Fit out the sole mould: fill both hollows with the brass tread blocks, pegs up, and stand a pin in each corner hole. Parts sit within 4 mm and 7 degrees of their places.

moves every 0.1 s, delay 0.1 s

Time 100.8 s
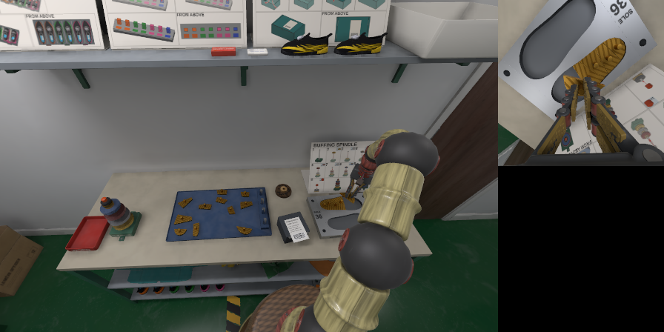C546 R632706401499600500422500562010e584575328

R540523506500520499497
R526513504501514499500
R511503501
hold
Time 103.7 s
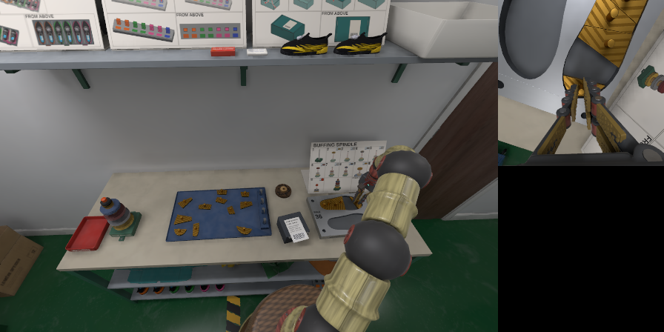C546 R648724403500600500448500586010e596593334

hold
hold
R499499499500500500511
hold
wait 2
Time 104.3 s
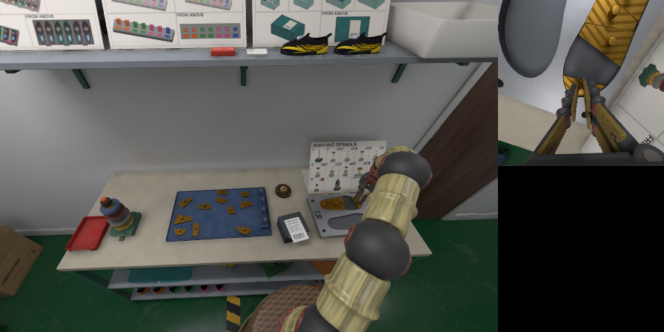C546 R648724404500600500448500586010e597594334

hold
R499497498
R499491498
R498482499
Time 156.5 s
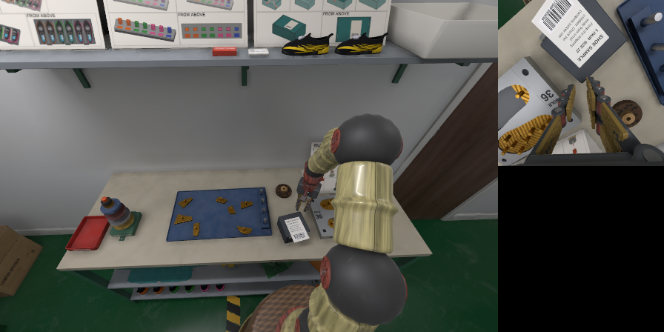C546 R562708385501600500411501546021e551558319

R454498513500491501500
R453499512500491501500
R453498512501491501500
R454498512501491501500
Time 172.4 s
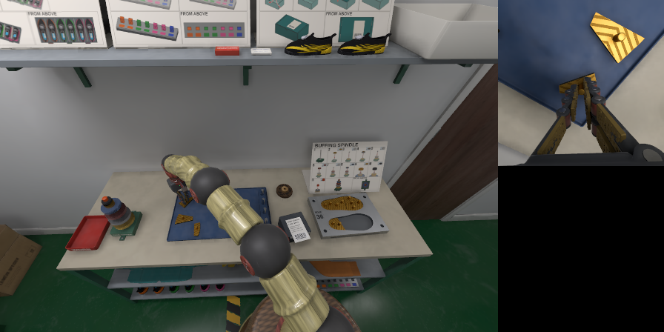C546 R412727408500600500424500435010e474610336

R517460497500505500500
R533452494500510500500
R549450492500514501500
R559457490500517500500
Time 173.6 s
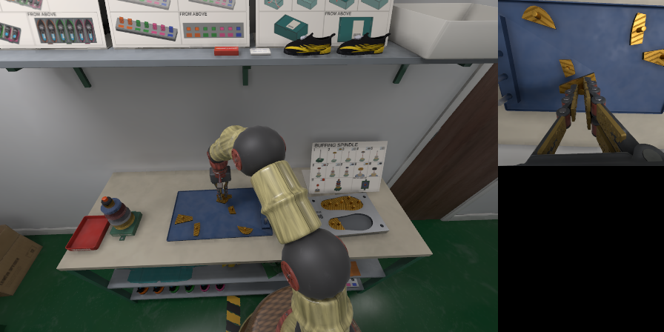C546 R470703399499600500400499490010e505568325

R563498490500519499500
R563498490499519499500
R563498490499518499500
R563497490500518499500
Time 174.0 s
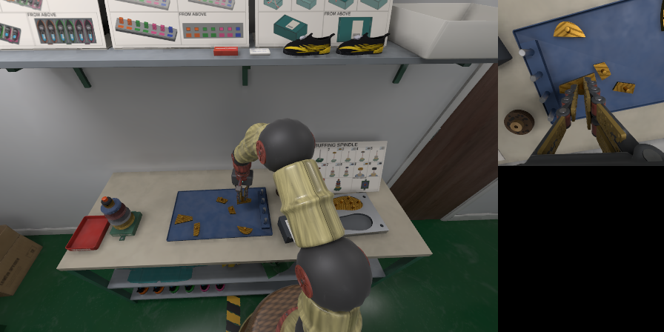C546 R495703395500600500401500517010e518562322

R563498490500518499500
R563498489500519500500
R563498490500519500500
R564498490500518499500
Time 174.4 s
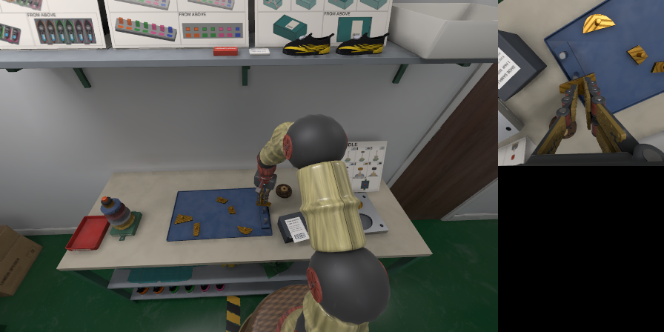C546 R520703391499600500409499542010e530558319

R563498491500518499500
R562498491500518499500
R562498490499519499500
R562498489499519499500
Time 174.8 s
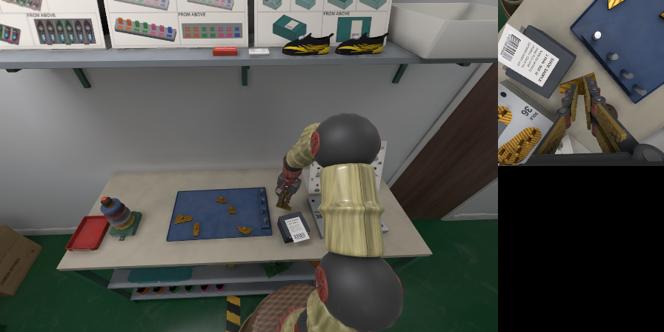C546 R545703388499600500423499563010e541556317

R563498490500519499500
R562498490500518499500
R562497490500518499500
R562498490500518499500
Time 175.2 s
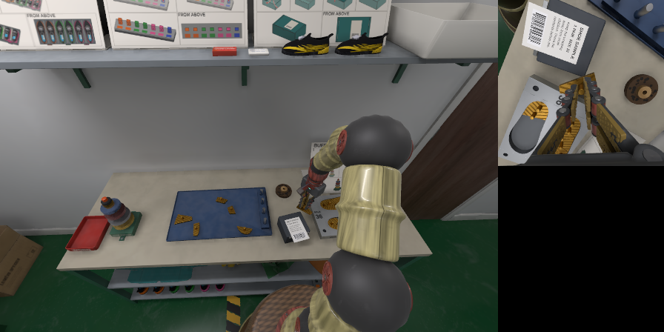C546 R571703383499600500442499581010e553556315

R562498491500518498500
R561499490499518498500
R562501491500519499500
R562506491500519499500
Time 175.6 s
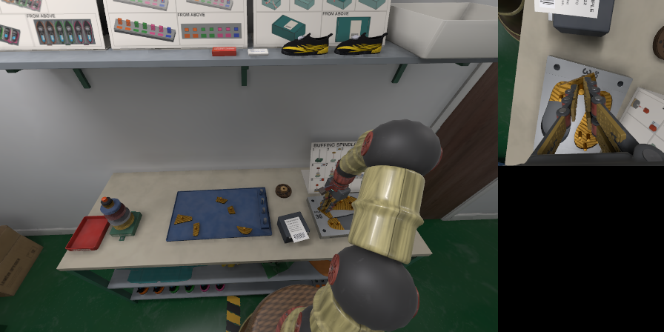C546 R596704379499600500465500594010e564558314

R559517491500518499500
R553525491500518499500
R540522493500515499500
R526512496500511498500
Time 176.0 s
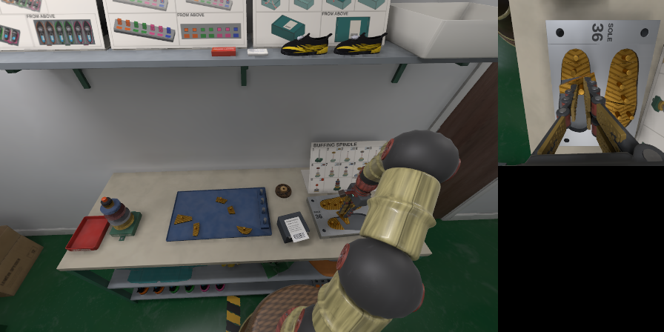C546 R618712376499600500490500600010e578564316

R512503498
hold
hold
hold
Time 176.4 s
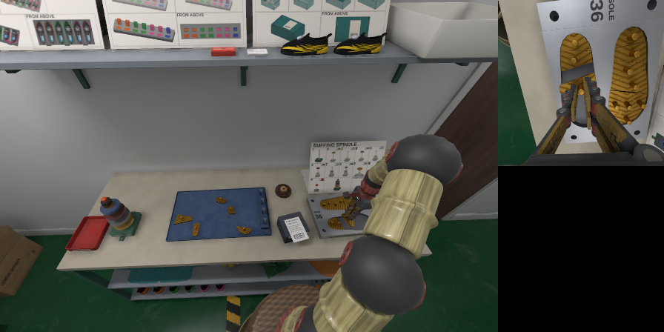C546 R623714375500600500497500600010e582568317

hold
hold
hold
R498497499
hold
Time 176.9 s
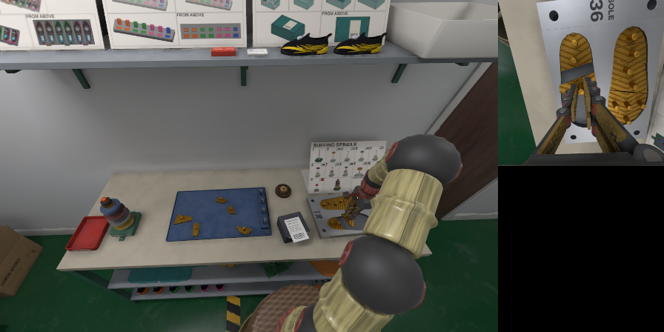C546 R623714375500600500497500600010e582568317

hold
hold
R499503498500504500500
R499507497500508500500
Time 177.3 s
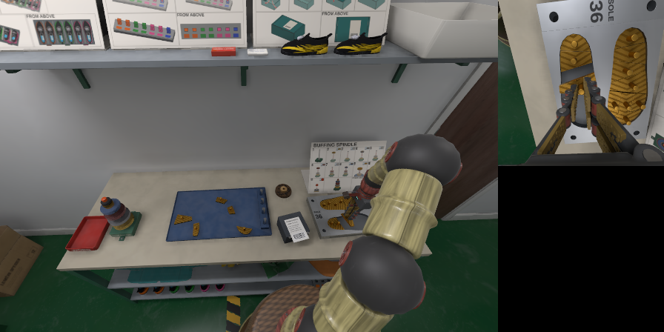C546 R623714375500600500496500600010e582568317

R499511497
R499511499
R499511499
R499508499501500500500
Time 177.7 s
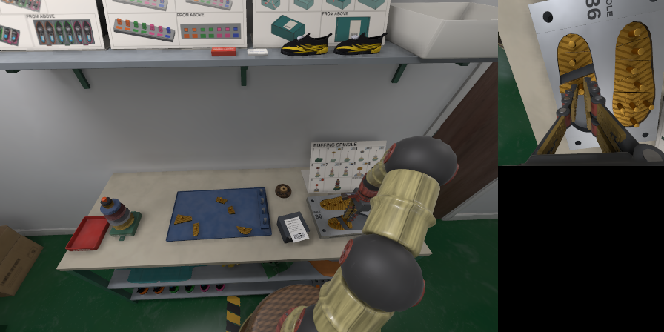C546 R623719375500600499504501600010e583570319

R498506499
R496504498
R494503498
R492500498
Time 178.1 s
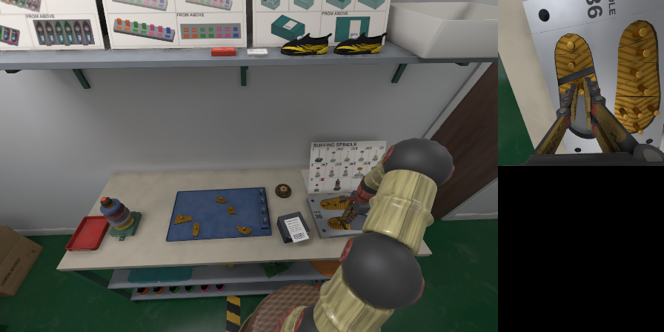C546 R622723375500600500504500600010e584572320

R492499498
R493498498
R496499498
R498499499
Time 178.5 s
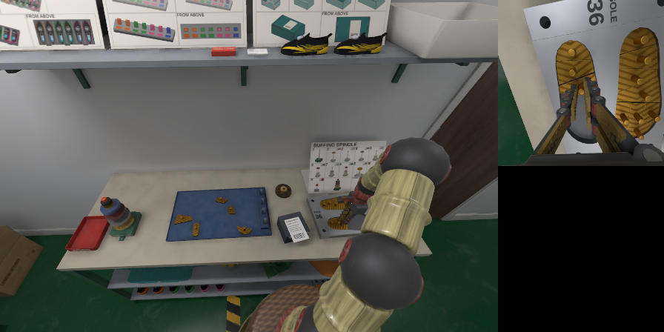C546 R619724375500600500503500600010e583572320

hold
hold
R499499499500500500511
hold
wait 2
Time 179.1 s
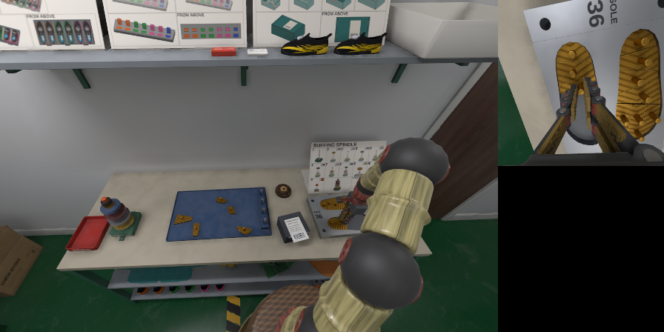C546 R619724375500600500504500600010e582572321

hold
R499497499
R499487499
R497476499
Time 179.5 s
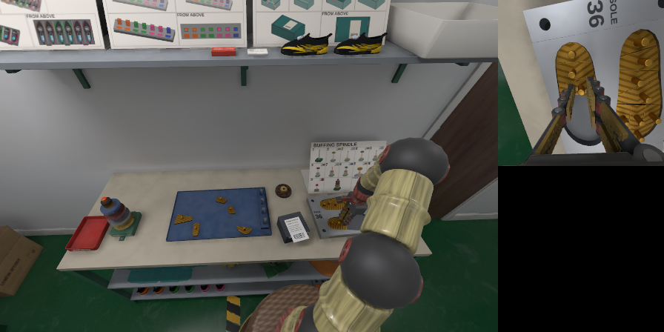C546 R619724375500600500504500600021e582572320

R484463499
R468459499
R451468500
R441483501
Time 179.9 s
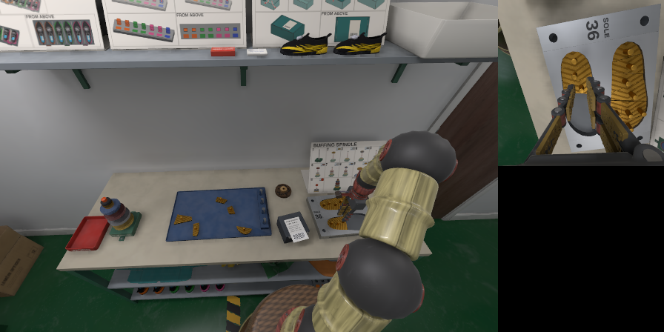C546 R613712375500600500504500600021e575564315

R437495501
R437498502
R437499501
R436498501500501501500
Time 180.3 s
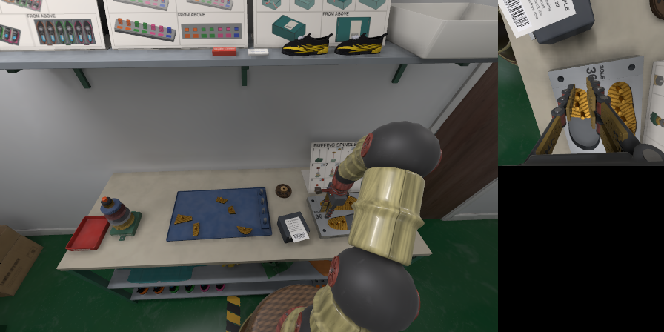C546 R589708376501600500504500600021e563558314

R435499500
R435499500
R436500500
R437499501
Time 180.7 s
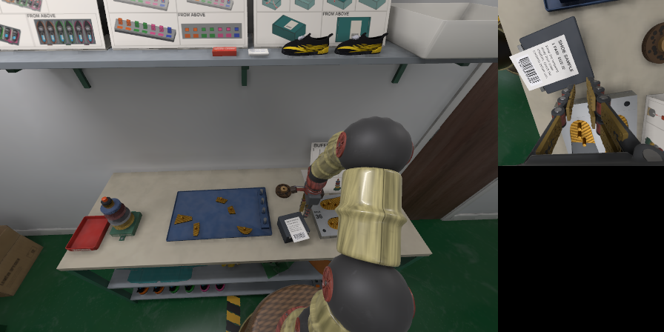C546 R563708377501600500504500600021e551556313

R436499501
R436499501
R436499501
R437499501
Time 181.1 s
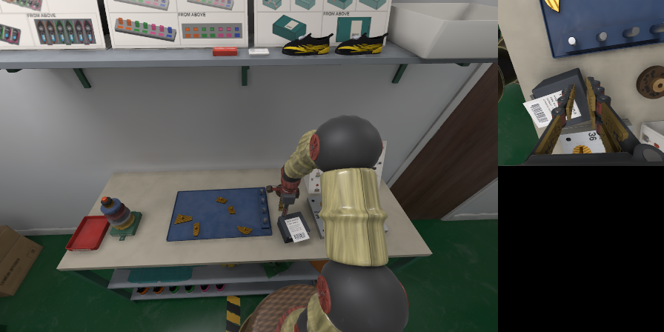C546 R538708378501600500504500600021e539555314

R437499502
R436499502500501501500
R436499502
R437500501
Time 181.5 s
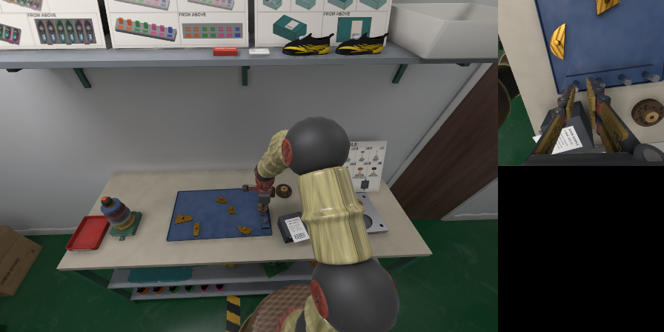C546 R512707379501600500505500600021e526556314

R437499502
R437499501500500502500
R437499502
R437499502
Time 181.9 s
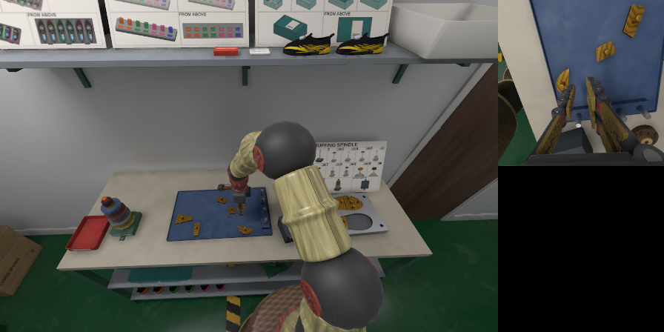C546 R487707380501600500505500600021e514560316

R437499502
R437499502
R438499502
R437499502500501501500
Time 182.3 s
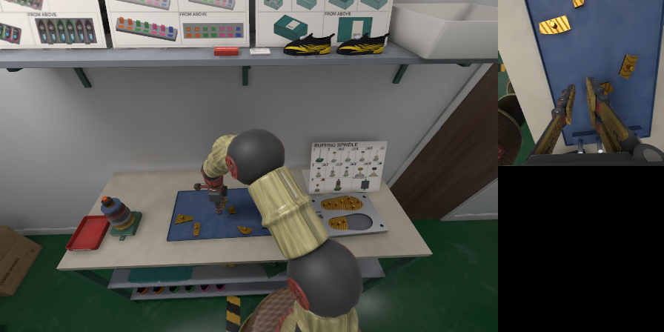C546 R461707381501600500505500600021e502565317

R437502502
R437507502
R438519502
R440529502
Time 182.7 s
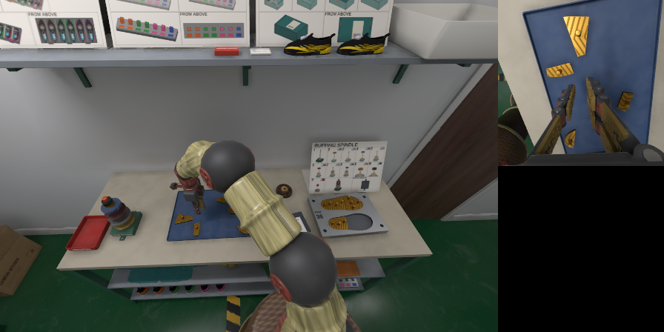C546 R436709382501600500506500600021e488573319

R452529500
R466518501
R484506500
R496500499
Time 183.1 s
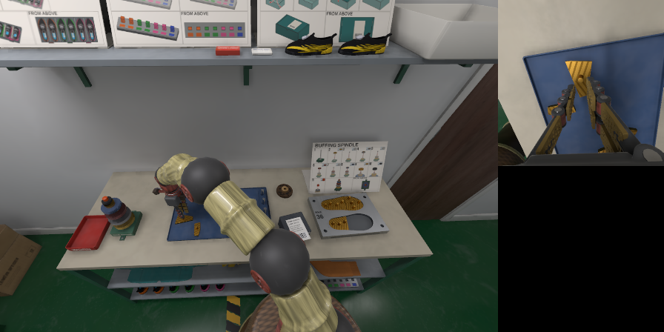C546 R416719382502600499506500600021e476588321

hold
hold
hold
Re494503507
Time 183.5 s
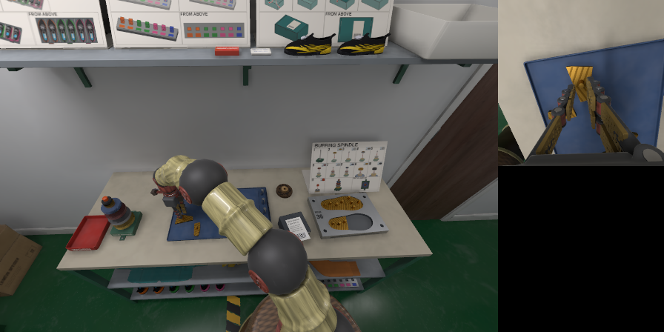C546 R414720383500600500506500600021e475588322

R501498500
hold
R502503499
R501509499
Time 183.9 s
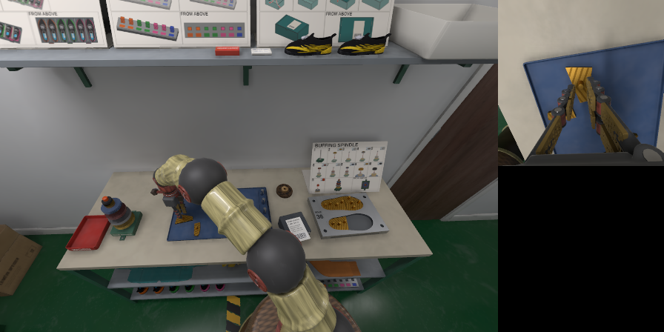C546 R414720383500600500506500600021e475588322

R501515499
R501515499
R502511499500500500486
R502504499
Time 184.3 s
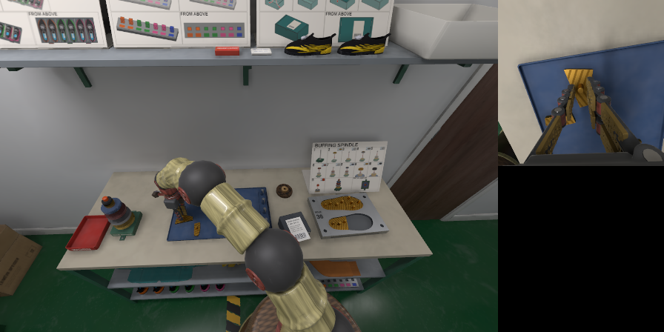C546 R414725383500600500506500600021e473591323

hold
hold
R501498499
hold
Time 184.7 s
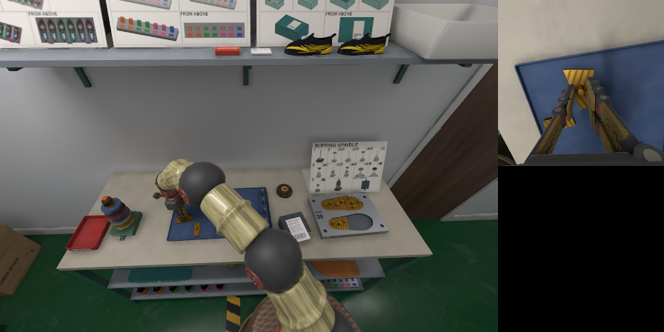C546 R414727383500600500506500600018e473592324

hold
hold
hold
R501498500500500501497
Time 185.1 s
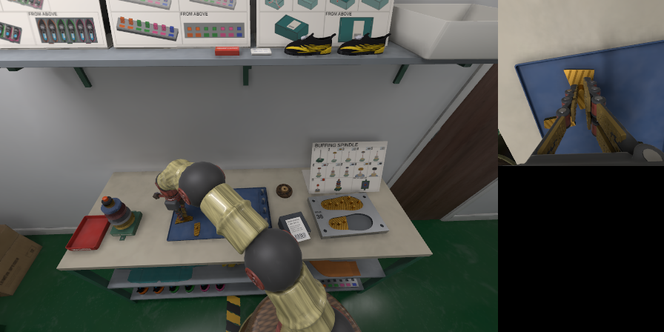C546 R414727383500600500506500600010e473592324

R501498500500500501497
R501498499500500500497
R501498499500500500497
R501494499
